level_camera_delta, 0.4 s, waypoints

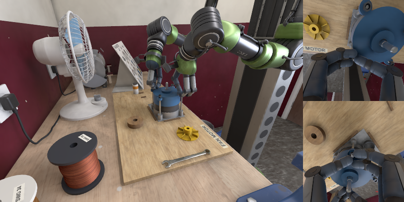R 5 214 549, -1 100 -4, 32 4 95, 0, tips 0 -10 129, 12 8 131, -12 3 129. L 103 215 487, -4 100 9, -38 -10 92, 0, tips 0 10 127, 12 -2 130, -12 -8 131. Base. Camera 322, -2 44 90, 100 3 0

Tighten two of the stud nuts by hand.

R498500505499388499502t500498500i500501500m500502501 L504500497501388500501t500503501i500498500m500501499 B500500500
